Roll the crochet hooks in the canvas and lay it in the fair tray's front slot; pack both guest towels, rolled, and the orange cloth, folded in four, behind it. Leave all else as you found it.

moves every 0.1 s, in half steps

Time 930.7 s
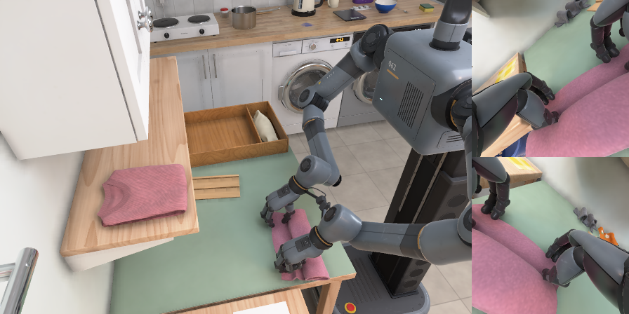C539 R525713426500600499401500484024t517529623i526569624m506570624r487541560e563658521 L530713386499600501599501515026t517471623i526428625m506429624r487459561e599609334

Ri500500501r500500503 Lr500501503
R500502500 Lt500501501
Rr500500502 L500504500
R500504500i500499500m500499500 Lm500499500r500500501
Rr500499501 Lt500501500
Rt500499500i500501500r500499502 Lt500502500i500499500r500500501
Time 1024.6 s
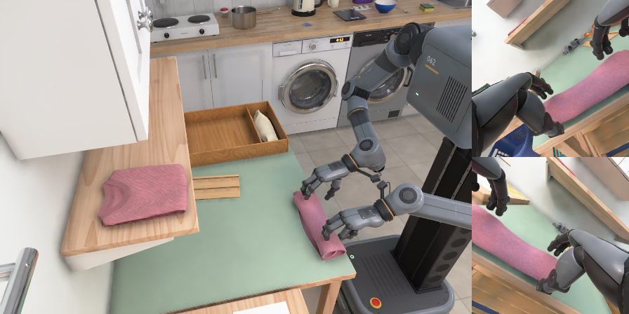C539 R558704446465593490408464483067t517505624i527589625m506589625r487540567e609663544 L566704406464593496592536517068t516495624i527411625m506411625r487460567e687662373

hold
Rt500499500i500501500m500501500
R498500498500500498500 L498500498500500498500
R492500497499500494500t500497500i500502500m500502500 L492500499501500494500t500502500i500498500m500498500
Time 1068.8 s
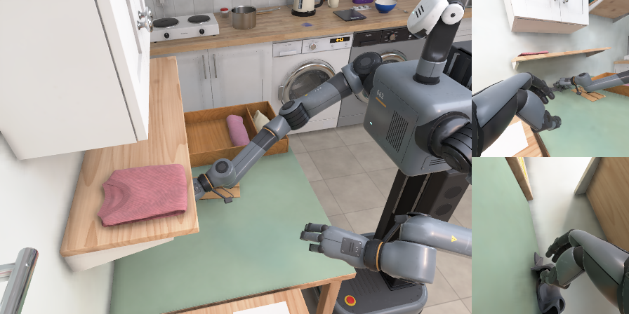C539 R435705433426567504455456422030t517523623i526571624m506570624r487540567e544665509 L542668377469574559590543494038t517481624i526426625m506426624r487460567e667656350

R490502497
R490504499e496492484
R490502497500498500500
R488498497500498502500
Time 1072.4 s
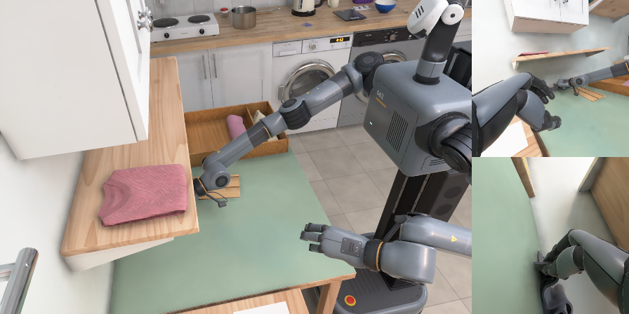C539 R430708431426567504456456422000t517536625i524552625m506550626r487540566e542655497 L542668377469574559590543494038t517481624i526426625m506426624r487460567e667656350

Rt502524491i499486495m500487493
Rr500500497
Rr500500497
Rr500500497
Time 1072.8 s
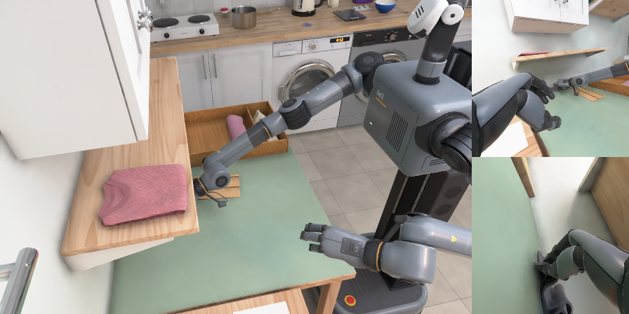C539 R430708431426567504456456422000t516536625i524551625m506550626r487540562e542655497 L542668377469574559590543494038t517481624i526426625m506426624r487460567e667656350

Rr500500497
Rr500500497
hold
R500498500r500501498
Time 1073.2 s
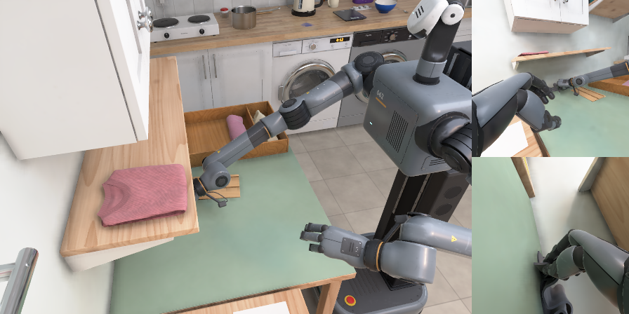C539 R430708431426567504456456422000t516536625i524551625m506550626r487540559e542655497 L542668377469574559590543494038t517481624i526426625m506426624r487460567e667656350

hold
R502496500r500501499
R504494498r500501499
R506490495r500501499
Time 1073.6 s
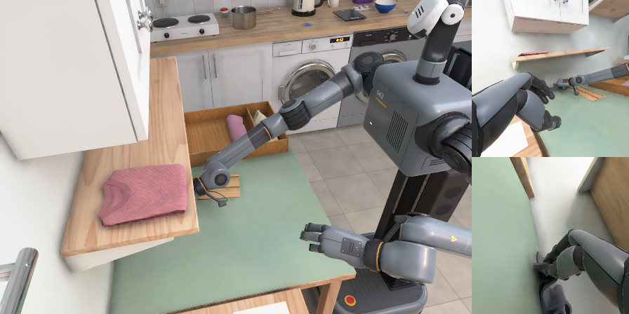C539 R431707431426567504456456422000t516536625i524551625m506550626r487542557e543657498 L542668377469574559590543494038t517481624i526426625m506426624r487460567e667657350

R507484493r500501499e514534515 Le500500500
R508480497e515550527 L502500500
R508480503502502500500e509542533
R514472501e502518538
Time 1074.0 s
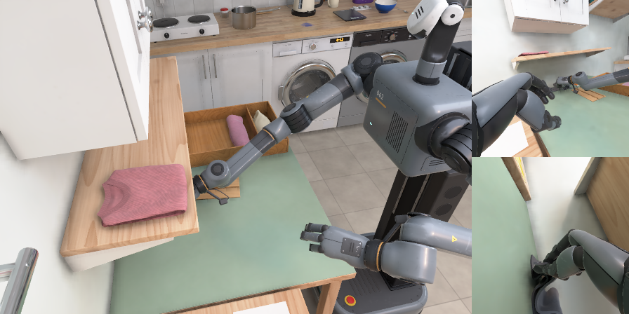C539 R432703429426567504456456422000t516536625i524551625m506550626r486543556e544662501 L542668377469574559590543494038t517481624i526426625m506426624r487460567e667657350

R522476496
R521470490
R521470486498502498500
R524466481496502496500
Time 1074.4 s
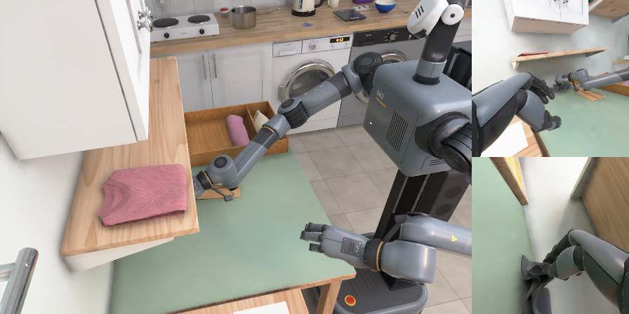C539 R437696427427568504455456423000t516536625i524551625m506550626r486543556e543662508 L542668377469574559590543494038t517481624i526426625m506426624r487460567e667656350

R528460475493500493500
R533456468493500491500
R536452464493502493500
R542452461493502493500
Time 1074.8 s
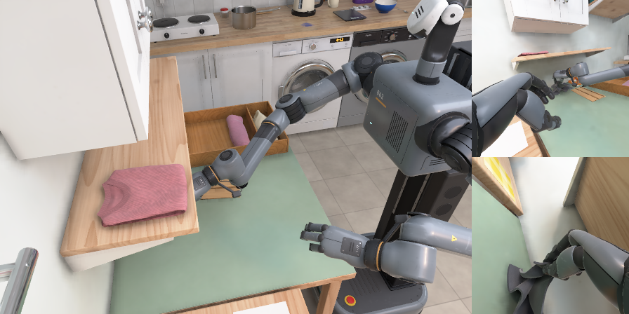C539 R445687420431572500452454425000t516536625i524551625m506550626r486543556e541659511 L542668377469574559590543494038t517481624i526426625m506426624r487460567e667656350

R545452465493502491500e490478505
R545454469491502489500e491478507
R546458475489502487500
R546460481484502482500t503523491
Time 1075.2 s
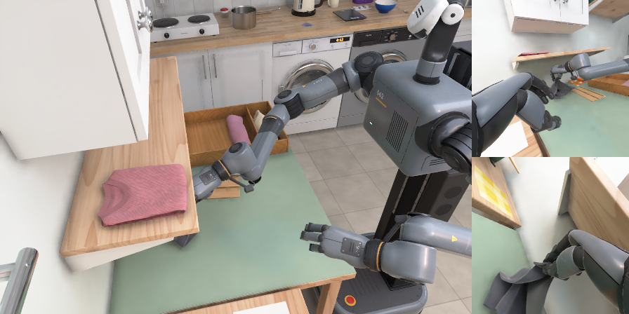C539 R455678413438578495446453430000t516536625i524551625m506550626r486543556e539655512 L542668377469574559590543494038t517481624i526426625m506426624r487460567e667656350

R549460487480502478500
R555464490479502476500
R560466494477504474500
R558468496477504474500
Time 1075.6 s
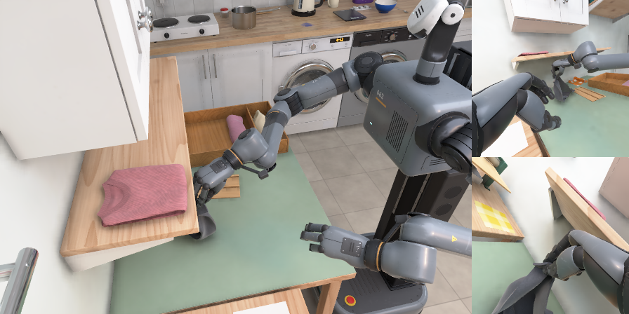C539 R468670411454587482436453439000t516536625i524551625m506549626r486543556e540656516 L542668377469574559590543494038t517481624i526426625m506426624r487460567e667656350

R554474498482502478500
R548480499486502481500e502504516
R542482502486502483500
R532486503489502487500
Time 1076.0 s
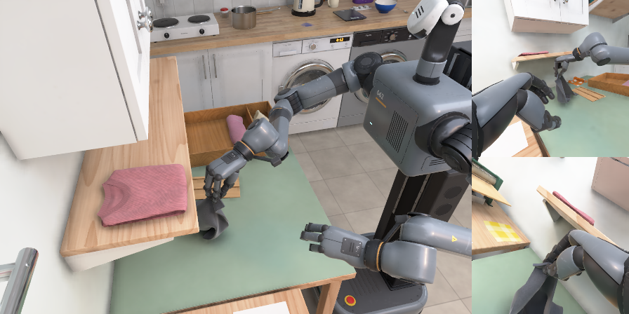C539 R479666411465590472429456445000t516536625i524551625m506549626r486543556e540658520 L542668377469574559590543494038t517481624i526426625m506426624r487460567e667656350

R526492501493502491500
R516492500495500494500
hold
R502500500
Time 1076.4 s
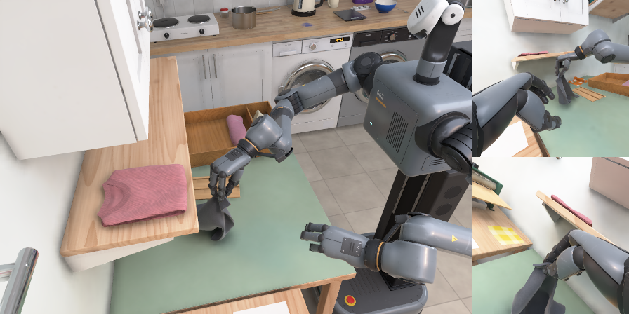C539 R482665411468590470427457447000t516536625i524551625m506549626r486543556e541659521 L542668377469574559590543494038t517481624i526426625m506426624r487460567e667656350

hold
hold
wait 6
R502498504498502496500 L500502502
R507496507495502492500 L498502502502500498500
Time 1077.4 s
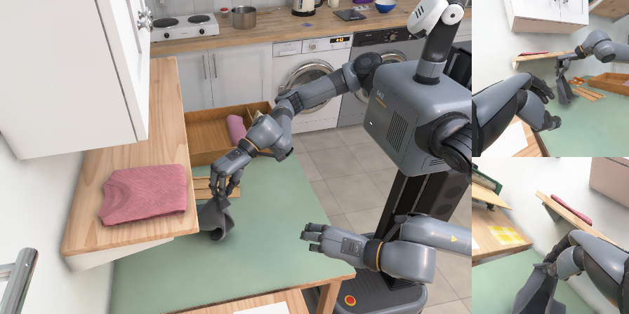C539 R482665411470590469426457448000t516536625i524551625m506549626r486543556e541659521 L542668377469574559590542494038t517481624i526426625m506426624r487460567e667656350

R511494511491502491500 L498504502504502496500
R516494514489502489500 L496504502506502495500
R520492516486502483500 L494506505508502495500
R522492520484502480500 L495508507508502495500
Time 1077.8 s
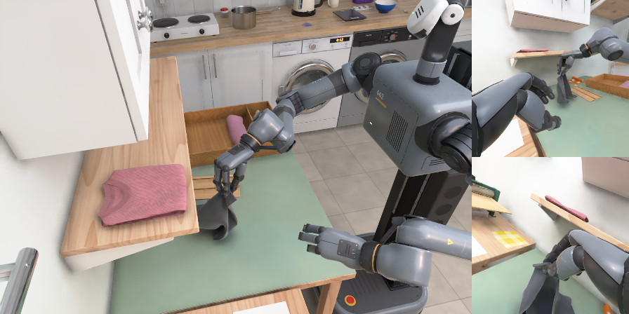C539 R487663414479590461421461453000t516536625i524551625m506549626r486543556e543662524 L541669378473573563592539494038t517481624i526426625m506426624r487460567e665656350

R525488524482502478500m500489494 L495512507509502493500
R525490528479504476500 L493514507511502491500
R525492532477504474500e518520534 L493514507511502491500
R525492532477504472500e520520536 L493518507511502491500
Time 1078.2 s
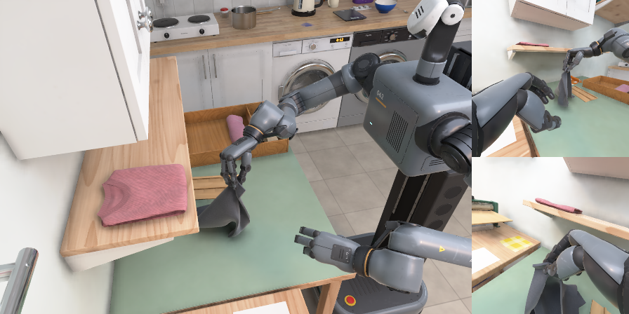C539 R493661419494585447413469461000t516536625i524551625m506549626r486543556e546666531 L540672380479569570594534496038t517481624i526426625m506426624r487460567e662657348

R523494530477502474500 L491518507511502493500
R521496530477502474500 L491518507509502493500
R519498530482502478500 L491518507509502491500
R519498530484502482500 L491520507511500491500
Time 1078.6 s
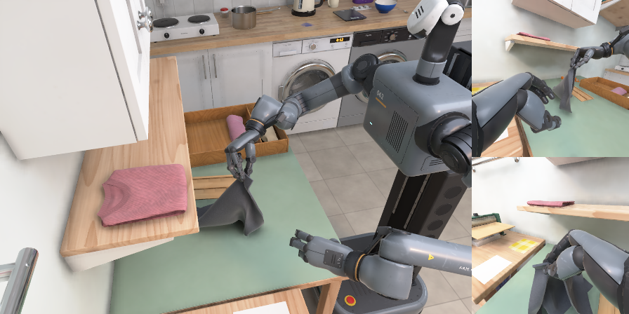C539 R498660426507575434408479466000t516536625i524551625m506549626r486543556e552671538 L538676381484564575596528497038t517481624i526426625m506426624r487460567e658658347

R517498530486502483500 L491520507511500493500
R517498532486502483500 L491522507509500493500
R516500535486502483500 L491524509509500493500
R516500535486502483500 L491526509511498493500
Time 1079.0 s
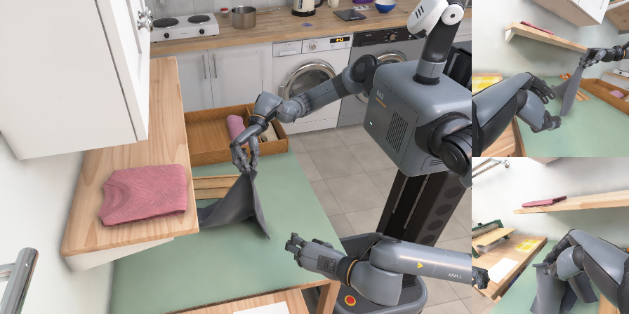C539 R502659432515566426406488470000t516536625i524551625m506549626r486543556e558675544 L536681383487559580597523499038t517481624i526426625m506426624r487460567e655661347

R514500535486502483500 L489526507511498493500e486506499
R512500535486502483500 L489526507509500493500
R509500531488502485500 L489524507509500493500
R507500529489502489500 L491524507509500493500
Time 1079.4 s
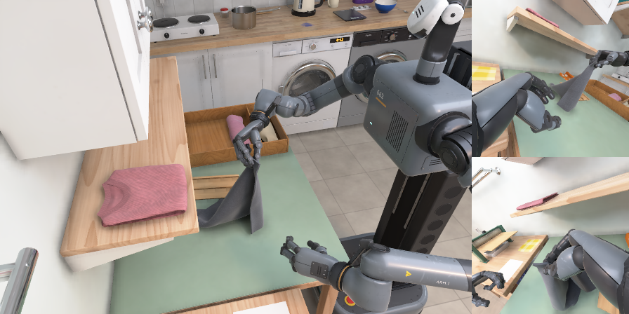C539 R505659439521556420404496472000t516536624i524551625m506549626r486543556e564678549 L533687385490553585599517501038t517481624i526426625m506426624r487460567e652663347

R506500523491500491500 L492520505506500495500
R506500519493500491500 L494516505504500498500
R504500516495500492500 L496510502504500498500
R501502510495500494500 L498508502504500498500
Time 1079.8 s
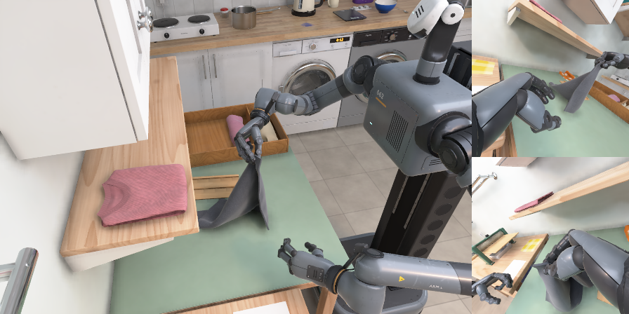C539 R506659443524551417404500472000t516536624i524551625m506549626r486543556e568679553 L532690386492550586599514501038t517481624i526426625m506426624r487460567e649665348

R501500506
hold
L500500500
hold
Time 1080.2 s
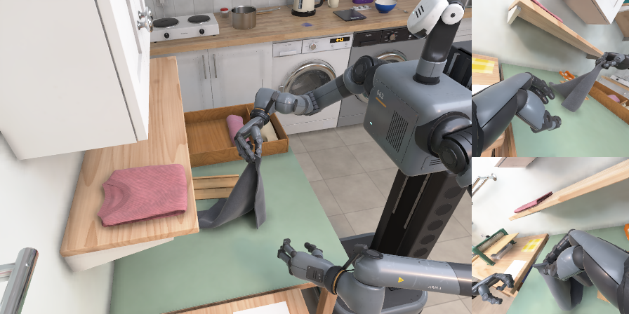C539 R506659444524550417404501473000t516536624i524551625m506549626r486543556e569679553 L532690386492549587599514501038t517481624i526426625m506426624r487460567e649666348

hold
hold
R500494500e498490502 L500492500
R500480500e498478502 L500478500e500476498
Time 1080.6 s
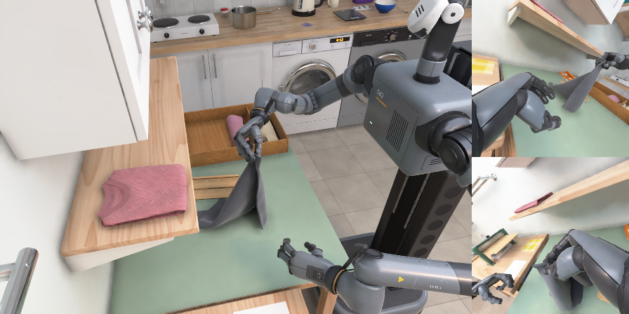C539 R506658444524550417404501472000t516536624i524551625m506549626r486543556e568679553 L532689386492549587599514501038t517481624i526426625m506426624r487460567e649665348

R500464500e498464502 L500464500e500462498
R500452500e498456500 L500454500e502456498
R500444500e494454499 L500446500e502452498
R500452500e498456500 L500452500e502456498
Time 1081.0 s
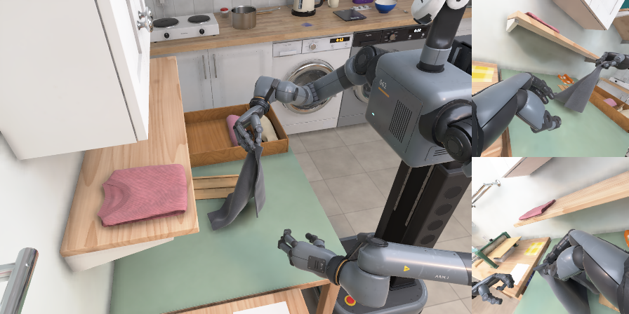C539 R506647444524550417404500473000t516536624i524551625m506549626r486543556e567670553 L532678386492549587599514501038t517481624i526426625m506426624r487460567e649656348

R500460500e502460502 L500460500e502460502
R500462502e502460500 L500460500e502460502
R500460502e502460500 L502460500e502458500
R502458500e500458500 L502460500e502458500
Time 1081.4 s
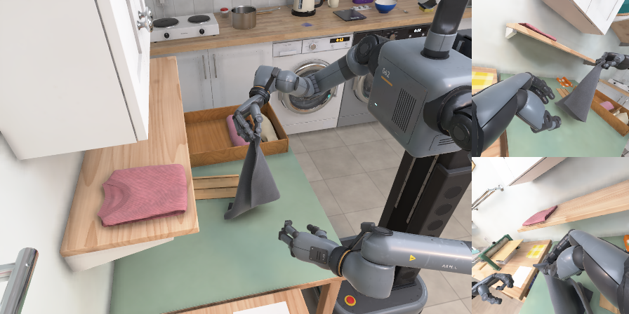C539 R506638444524550417404501473000t516536624i524551625m506549626r486543556e568660553 L532669386492549587599514501038t517481624i526426625m506426624r487460567e649647348

R502458500e500458500 L500460500e500460500
R500464500e502460502 L500464500e500462502
R500476500e506466501 L500474502e500468502
R500490500
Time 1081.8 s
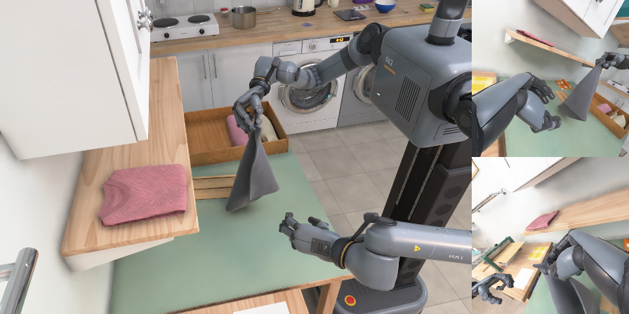C539 R506631444524550417404501472000t516536624i524551625m506549626r486543556e568652554 L532663386492549587599514501038t517481624i526426625m506426624r487460567e649638348

hold
hold
hold
hold
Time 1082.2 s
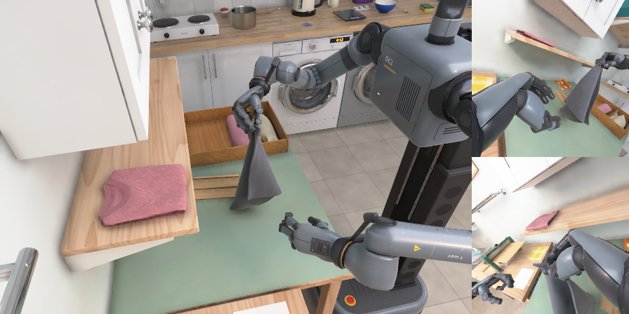C539 R506632444524550417404501473000t516536624i524551625m506549626r486543556e568652554 L532663386492549587599514501038t517481624i526426625m506426624r487460567e649638348

hold
hold
hold
hold
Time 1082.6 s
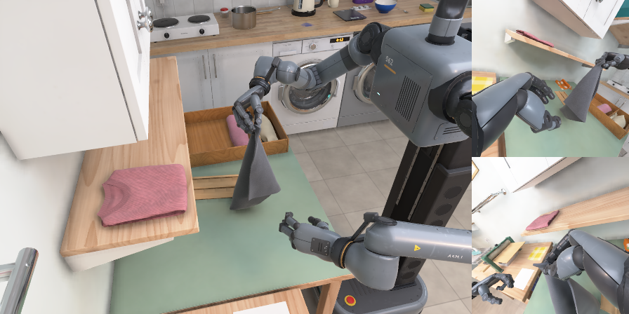C539 R506632444524550417404501473000t516536624i524551625m506549626r486543556e568652554 L532663386492549587599514501038t517481624i526426625m506426624r487460567e649638348

hold
hold
hold
hold
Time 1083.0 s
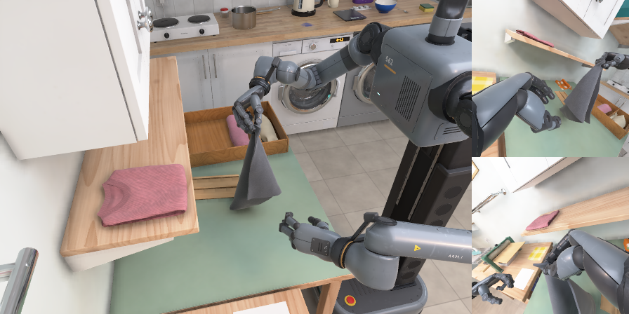C539 R506632444524550417404501473000t516536624i524551625m506549626r486543556e568652554 L532663386492549587599514501038t517481624i526426625m506426624r487460567e649638348

hold
hold
hold
hold
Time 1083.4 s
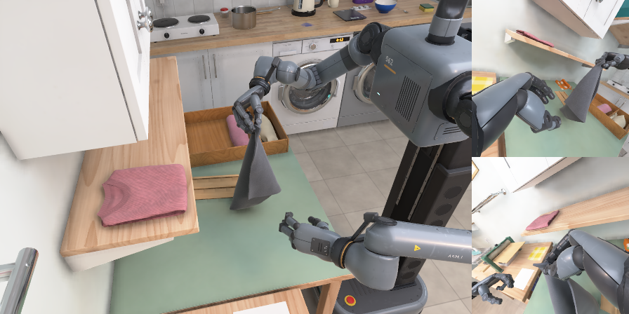C539 R506632444524550417404501473000t516536624i524551625m506549626r486543556e568652554 L532663386492549587599514501038t517481624i526426625m506426624r487460567e649638348

hold
hold
hold
hold
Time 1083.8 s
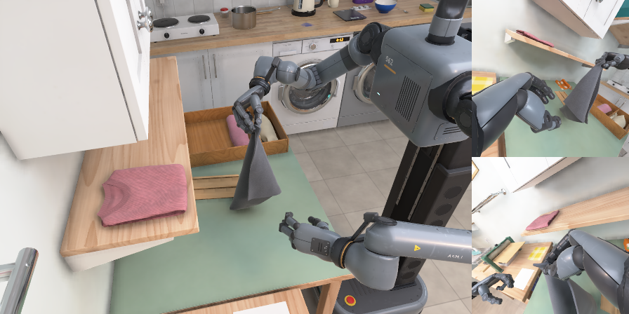C539 R506632444524550417404501473000t516536624i524551625m506549626r486543556e568652554 L532663386492549587599514501038t517481624i526426625m506426624r487460567e649638348

hold
hold
hold
hold
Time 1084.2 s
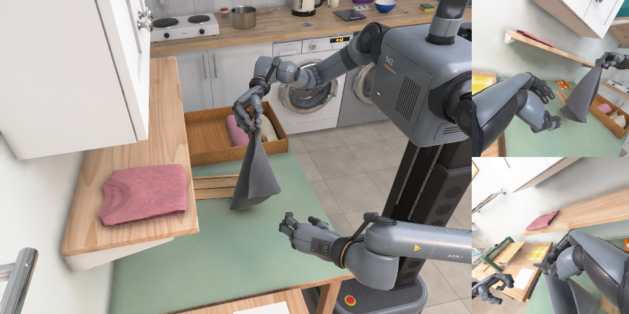C539 R506632444524550417404501473000t516536624i524551625m506549626r486543556e568652554 L532663386492549587599514501038t517481624i526426625m506426624r487460567e649638348

hold
hold
hold
hold
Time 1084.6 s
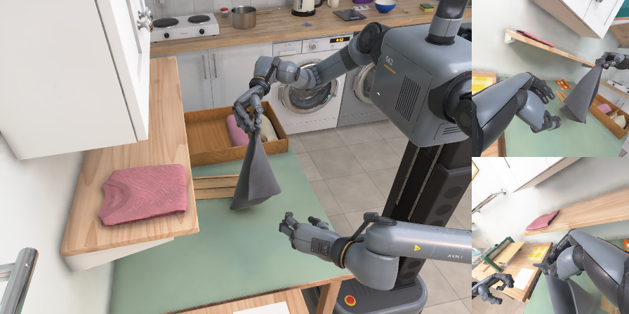C539 R506632444524550417404501473000t516536624i524551625m506549626r486543556e568652554 L532663386492549587599514501038t517481624i526426625m506426624r487460567e649638348

hold
hold
hold
hold
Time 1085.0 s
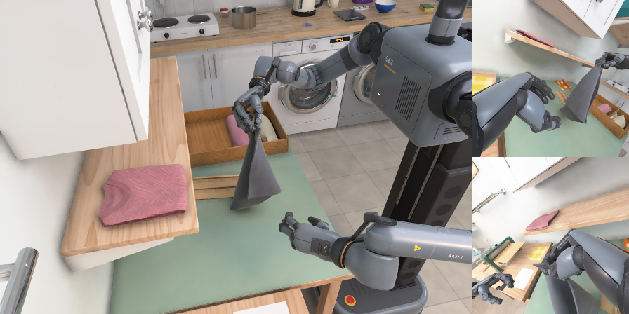C539 R506632444524550417404501473000t516536624i524551625m506549626r486543556e568652554 L532663386492549587599514501038t517481624i526426625m506426624r487460567e649638348

hold
hold
hold
hold
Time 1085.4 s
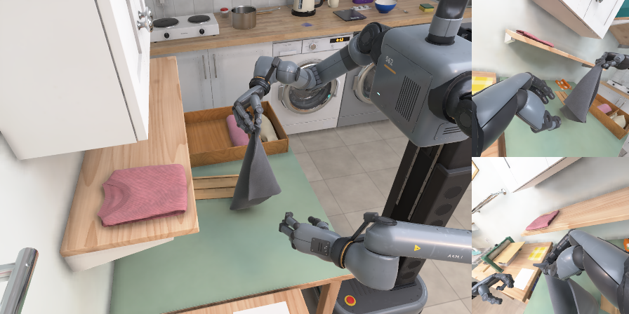C539 R506632444524550417404501473000t516536624i524551625m506549626r486543556e568652554 L532663386492549587599514501038t517481624i526426625m506426624r487460567e649638348

hold
hold
hold
hold
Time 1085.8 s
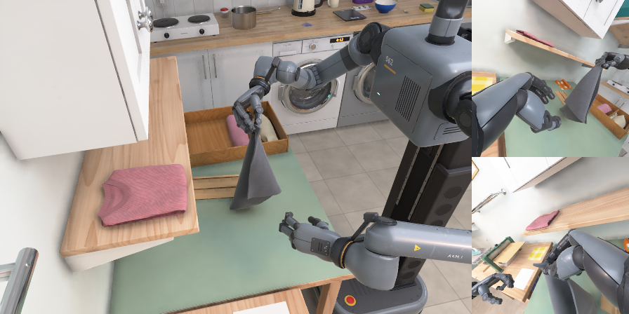C539 R506632444524550417404501473000t516536624i524551625m506549626r486543556e568652554 L532663386492549587599514501038t517481624i526426625m506426624r487460567e649638348

hold
hold
hold
hold
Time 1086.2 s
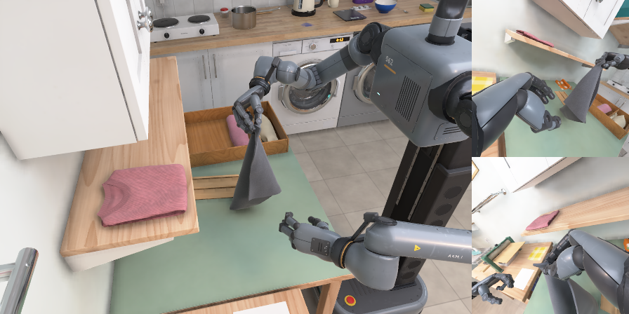C539 R506632444524550417404501473000t516536624i524551625m506549626r486543556e568652554 L532663386492549587599514501038t517481624i526426625m506426624r487460567e649638348

hold
hold
hold
hold
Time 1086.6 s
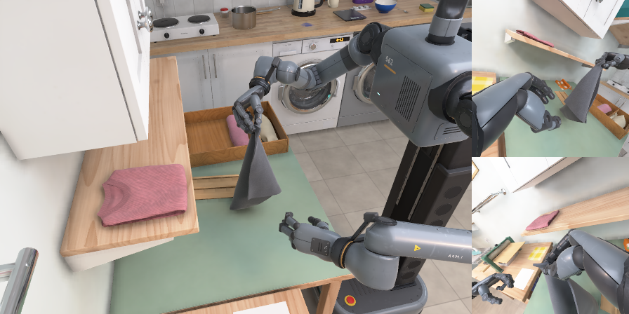C539 R506632444524550417404501473000t516536624i524551625m506549626r486543556e568652554 L532663386492549587599514501038t517481624i526426625m506426624r487460567e649638348

hold
hold
hold
hold
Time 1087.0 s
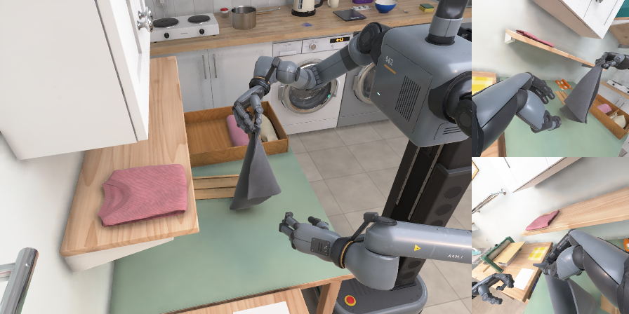C539 R506632444524550417404501473000t516536624i524551625m506549626r486543556e568652554 L532663386492549587599514501038t517481624i526426625m506426624r487460567e649638348

hold
hold
hold
hold
hold
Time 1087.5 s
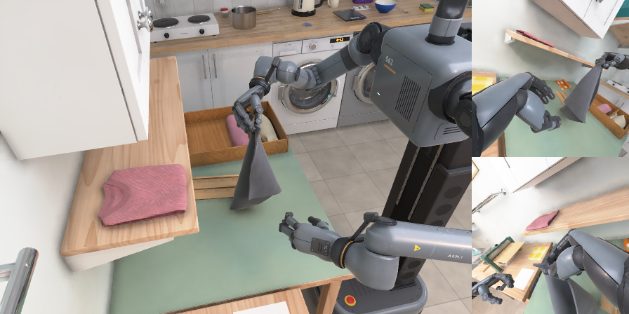C539 R506632444524550417404501473000t516536624i524551625m506549626r486543556e568652554 L532663386492549587599514501038t517481624i526426625m506426624r487460567e649638348

R500498502500498500500 L494502501500502498500
R500496502500496500500 L486502501500504498500
R498496502500492500500 L476504504502508498500
R496496502500490500500 L471508507502510496500
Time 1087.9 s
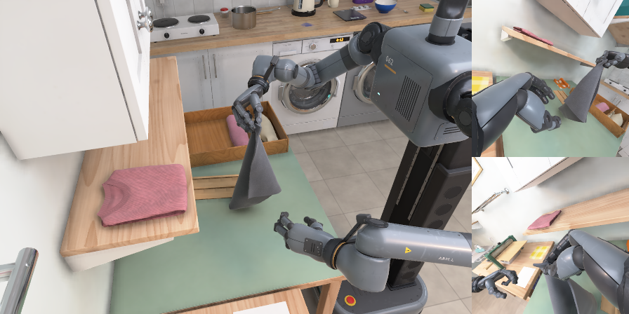C539 R506631444528550418405501468000t516536624i524551625m506549626r486543556e567650554 L529664387497549587599513497038t517481624i526426625m506426624r487460567e645639348

R496494502500488500500 L463510510502514496500
R496490504500484500500 L457510513502516496500
R497490506500482502500 L453510517501518494500
R497490506500480502500 L450512521501522494500
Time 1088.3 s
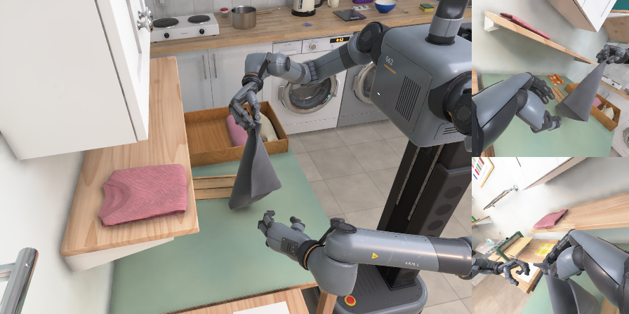C539 R506629445537550422410500457000t516536625i524551625m506549625r486543556e564647555 L520666390510547587598508484038t517481624i526426625m506426624r487460567e630642348

R496490504500478500500 L453512527503522494500
R496492504500480500500 L455510531503522494500
R496492504500482500500 L461508532501520494500
R499490506500484500500 L465508534500516496500
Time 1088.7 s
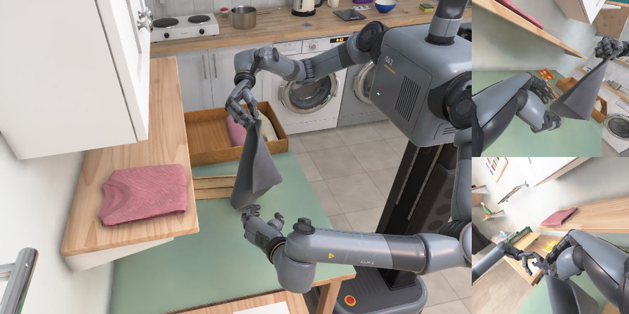C539 R505627446548550428417500444000t516536625i524551625m506549625r486543556e560644553 L511668397527545585595504468038t517481624i526426625m506426624r487460567e611644353

R499492506500486500500 L468508538502514496500
R498494504500486500500 L468506544502514496500
R498494504500486500500 L469506545500514496500
R496494504500488500500 L471506547500514496500
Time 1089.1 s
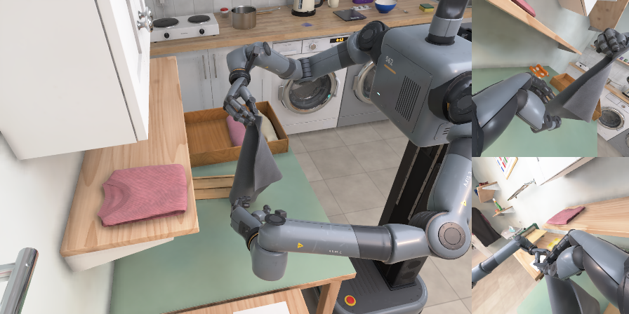C539 R505626447555550434423500436000t516536625i524551625m506549625r486543556e557643551 L504670406538543582591502458038t517481624i526426625m506426624r487460567e598644359

R498494504500488500500 L476506545502512498500
R500496504500488500500 L482504540502510498500
R500496502500492500500 L486502536500510498500
R500498500500494500500 L489502531500508498500
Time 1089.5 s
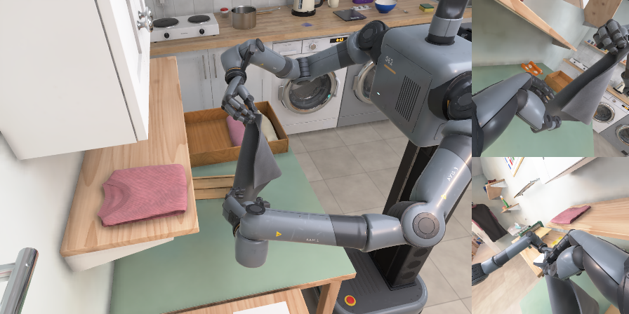C539 R505625448560550438428500430000t516536625i524550625m506549625r486543556e555641549 L500670415545541579587500450038t517481624i526426625m506426624r487460567e588643366

R500498500500494500500 L492502523
L496500517500502500500
R500500500500498500500 L499500508500502500500
R500500500
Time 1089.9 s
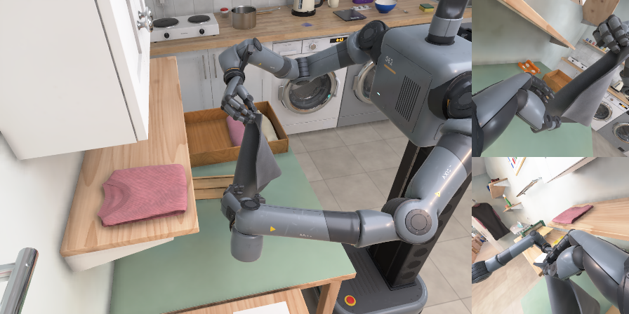C539 R505625448562550439430500428000t516536625i524550625m506549625r486543556e554641548 L499671418547541578586500448038t517481624i526426625m506426624r487460567e586643368

hold
hold
hold
hold
